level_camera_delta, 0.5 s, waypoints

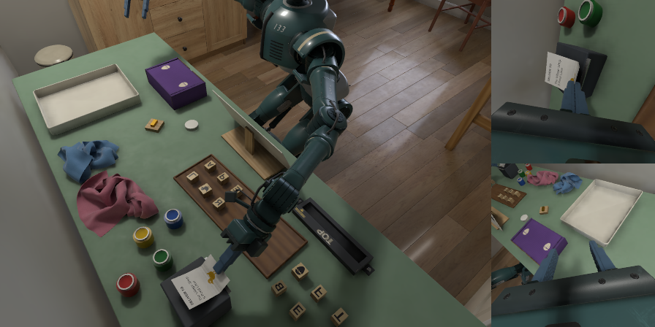R -431 566 1250, -12 65 -75, -99 0 16, 60. L -62 684 290, -62 64 -45, 52 77 38, 0. Base. Camera 788, -1 76 65, 100 1 0

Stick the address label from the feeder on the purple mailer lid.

R500500500 L501430516500501499500 B500500500
